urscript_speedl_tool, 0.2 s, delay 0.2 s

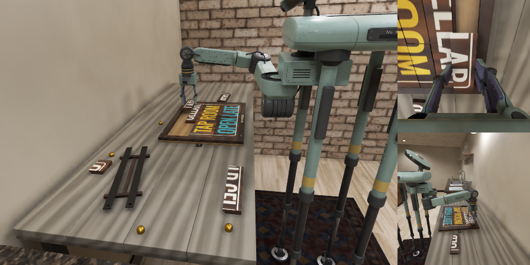R -66 422 1298, 0 100 0, -98 0 19, 48. Base. Camera 479, -2 42 91, 100 4 0

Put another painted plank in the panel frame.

speedl(in_tool([0.001, -0.001, 0.029, 0.00, 0.00, 0.00]), a=5)
rq_move(173)
set_base([0.000, 0.000, 0.00])
